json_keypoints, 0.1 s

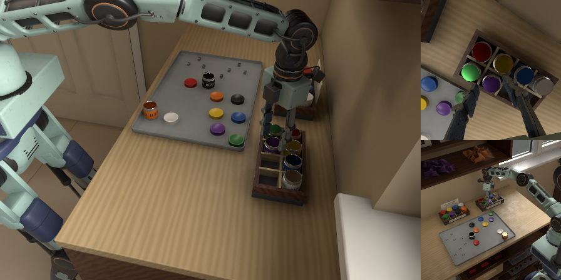R 721 30 88, 1 0 -100, 65 -76 1, 56. Base. Camera 613 -589 637, -7 72 -69, 99 12 3
{"arm": {"points": [719.5, 30.5, 208.2, 696.0, 59.3, 87.9, 745.2, 1.2, 88.5]}, "base": [0.0, 0.0, 0.000]}

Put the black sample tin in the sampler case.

{"arm": {"points": [702.6, 56.5, 229.5, 679.0, 85.4, 109.2, 728.2, 27.2, 109.7]}}
